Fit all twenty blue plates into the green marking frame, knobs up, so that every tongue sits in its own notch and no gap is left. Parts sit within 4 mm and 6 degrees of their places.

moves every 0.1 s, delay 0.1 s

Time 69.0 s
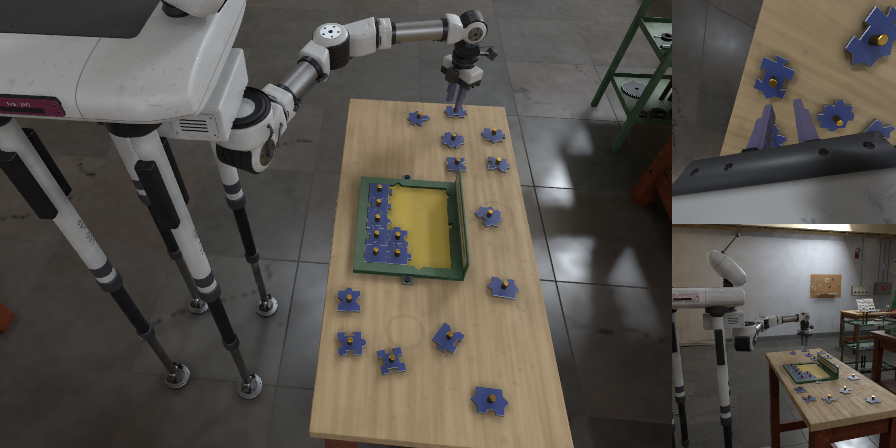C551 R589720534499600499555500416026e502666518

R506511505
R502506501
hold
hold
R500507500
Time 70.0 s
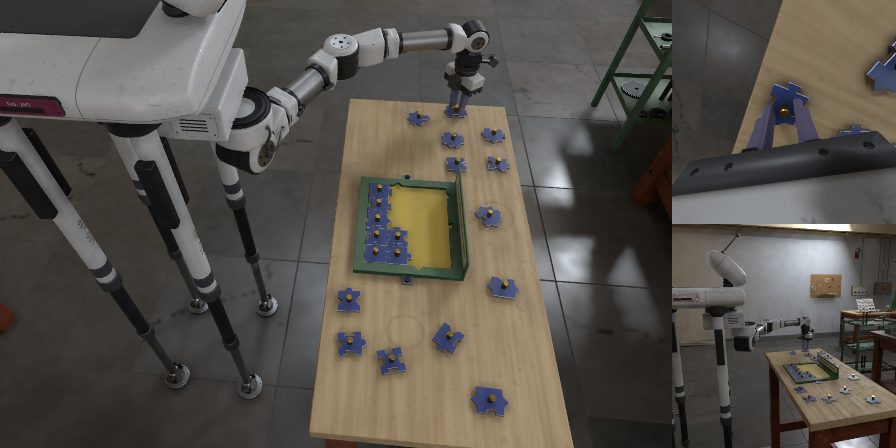C551 R593729539500600500554500416026e506671516

hold
R500500500
hold
R500499500
R500493499
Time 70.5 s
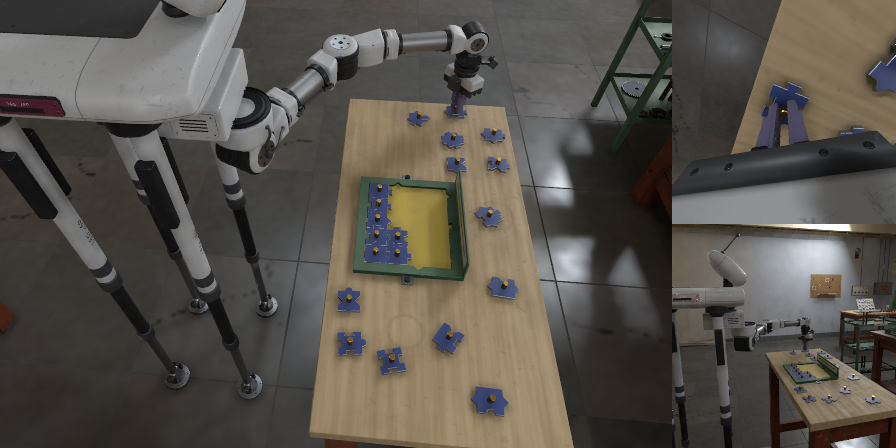C551 R593729538500600500554500416011e506672516

R498486497500502500500
R492479487500507500500
R485477475500514500500
R476483462500521500500
R470494452500526500500e466498518
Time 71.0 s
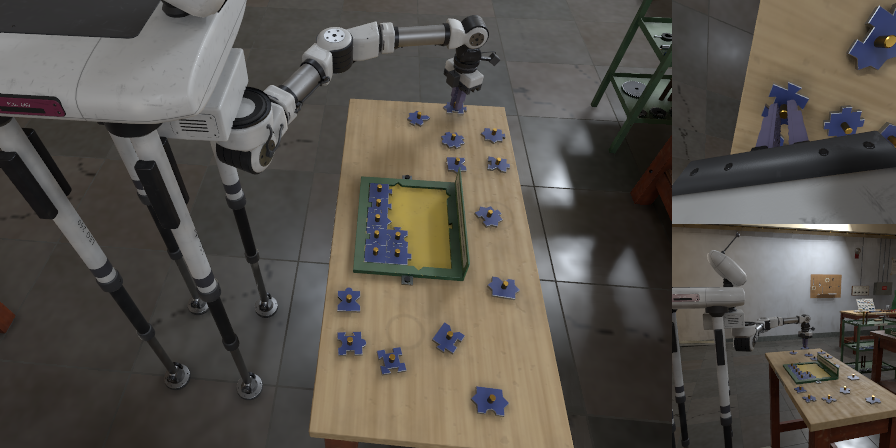C551 R590722533500600501544501410011e501667519

R467499447499529500500e471500515
R466500446499530501500e475499511
R466499445499530501500
R467499445499530501500
R467499445500530501500
